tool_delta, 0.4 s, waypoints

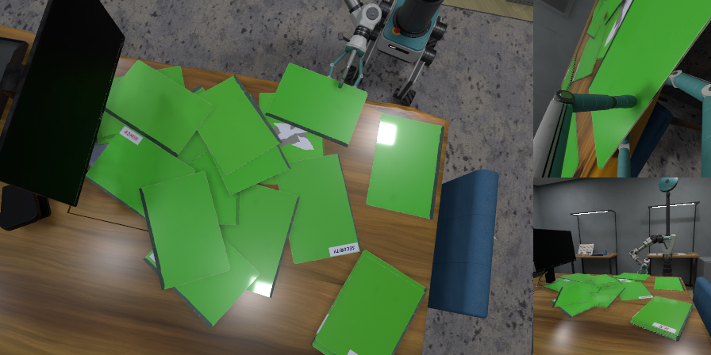R 292 1397 718, -38 29 -88, 12 96 27, 52, tips 0 15 187, 34 23 199, -34 24 200. Base. Camera 1418, 1 97 25, 100 -1 0

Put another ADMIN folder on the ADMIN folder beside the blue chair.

R500487497500500500509t500520488i500497500m501495500
